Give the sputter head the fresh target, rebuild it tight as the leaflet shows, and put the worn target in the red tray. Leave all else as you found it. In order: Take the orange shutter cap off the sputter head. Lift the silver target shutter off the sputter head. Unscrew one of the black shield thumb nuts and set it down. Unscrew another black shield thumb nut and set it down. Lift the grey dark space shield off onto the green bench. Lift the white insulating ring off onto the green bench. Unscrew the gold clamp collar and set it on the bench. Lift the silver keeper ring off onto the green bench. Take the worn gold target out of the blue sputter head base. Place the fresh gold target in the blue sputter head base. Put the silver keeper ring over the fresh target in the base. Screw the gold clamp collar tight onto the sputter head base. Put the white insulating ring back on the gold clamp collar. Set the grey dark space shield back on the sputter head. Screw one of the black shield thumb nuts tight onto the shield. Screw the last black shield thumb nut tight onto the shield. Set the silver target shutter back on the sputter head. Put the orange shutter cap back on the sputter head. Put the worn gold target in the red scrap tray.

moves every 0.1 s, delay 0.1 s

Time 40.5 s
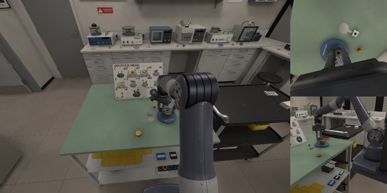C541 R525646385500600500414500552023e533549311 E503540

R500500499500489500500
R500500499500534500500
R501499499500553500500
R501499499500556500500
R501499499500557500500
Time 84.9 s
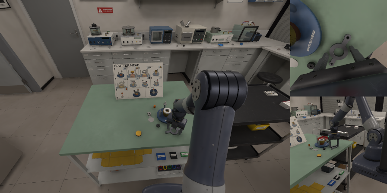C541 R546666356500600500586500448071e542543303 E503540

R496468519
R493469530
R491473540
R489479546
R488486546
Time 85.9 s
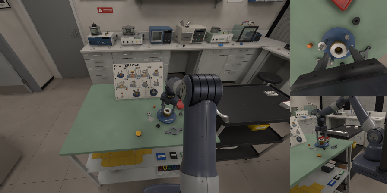C541 R538651388500600499586500448068e538552315 E503540

hold
hold
hold
hold
R500499499500500500476
hold
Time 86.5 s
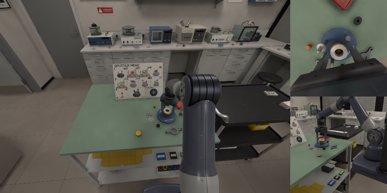C541 R538653388500600500586500448068e538552316 E503540

hold
hold
hold
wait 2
R501495499
R502489498
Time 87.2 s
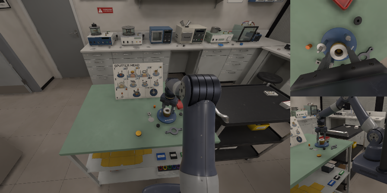C541 R538653388500600500586500448053e538552316 E503540

R507480496
R514475492
R525479485
R533491480
R536506480
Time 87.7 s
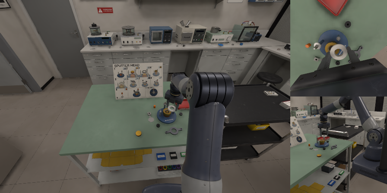C541 R546643384500600500586500448053e541547310 E503540

R534519481
R532525481
R531525481
R526528485
R520531488
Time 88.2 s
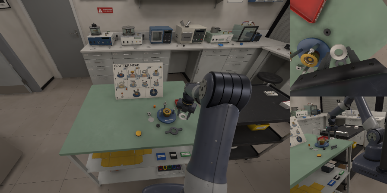C541 R564655374500600500586500448053e549546307 E503540

R511525493
R503518497
R500512500
R500507499500500500515
R500503499
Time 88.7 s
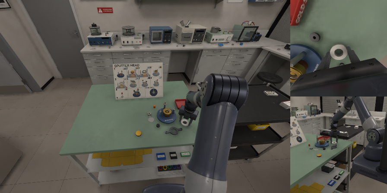C541 R567666372500600500586500448053e553551312 E503540

hold
hold
hold
hold
R500492499
R499483500500501500497
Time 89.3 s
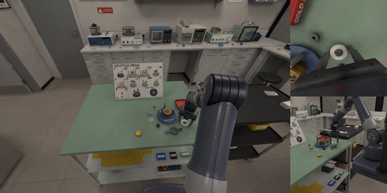C541 R567666372500600500586500448068e553551312 E503540

R492473505501502500500
R483467509500504500500
R471466515500507500500
R463471520500510500500
R458475523500511500500
